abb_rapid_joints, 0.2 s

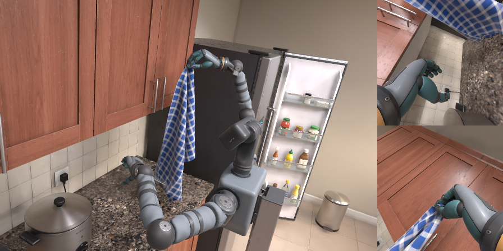R joints 157 39 -86 58 118 -59 -7, 407 -138 1701, 76 39 -52, 33 45 83, 0, tips 15 44 124, 23 50 126, 5 48 126, -13 47 121, -27 49 109. L joints 109 73 -93 120 86 -34 -15, 489 150 1243, 63 -9 -77, -37 84 -39, 63, tips 15 -8 124, 21 -85 126, 4 -86 125, -13 -86 122, -28 -88 109. Torso joints 841. Camera -118 1004 1886, 37 -86 -35, -89 -43 14
T_ROB_R: MoveAbsJ [157.0,38.9,-85.7,58.1,117.6,-58.7,-7.1], vmax, fine, tool0;
T_ROB_R: g_MoveTo 0.0;
T_ROB_R: Set_thumb [15.2,43.9,123.6];
T_ROB_R: Set_index [22.5,50.2,125.7];
T_ROB_R: Set_middle [4.7,47.9,125.7];
T_ROB_R: Set_ring [-12.5,47.1,121.2];
T_ROB_R: Set_little [-27.0,49.3,109.5];
T_ROB_L: MoveAbsJ [108.6,72.8,-92.8,120.2,85.9,-33.8,-15.1], vmax, fine, tool0;
T_ROB_L: g_MoveTo 62.6;
T_ROB_L: Set_thumb [15.1,-8.0,124.4];
T_ROB_L: Set_index [20.9,-85.3,125.8];
T_ROB_L: Set_middle [4.1,-85.9,125.3];
T_ROB_L: Set_ring [-12.9,-85.7,121.9];
T_ROB_L: Set_little [-28.0,-88.3,109.0];
Set_torso [840.6];

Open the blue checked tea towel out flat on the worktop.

T_ROB_R: Set_thumb [21.3,81.2,100.8];
T_ROB_R: Set_index [17.8,26.5,113.7];
T_ROB_R: Set_middle [5.0,35.3,118.2];
T_ROB_R: Set_ring [-12.5,47.8,121.1];
T_ROB_R: Set_little [-27.9,49.9,109.4];
T_ROB_L: g_MoveTo 62.4;
T_ROB_L: Set_thumb [15.3,-7.5,124.6];
T_ROB_L: Set_index [20.9,-85.5,125.8];
T_ROB_L: Set_ring [-13.4,-86.6,122.4];
T_ROB_L: Set_little [-27.9,-88.4,109.0];
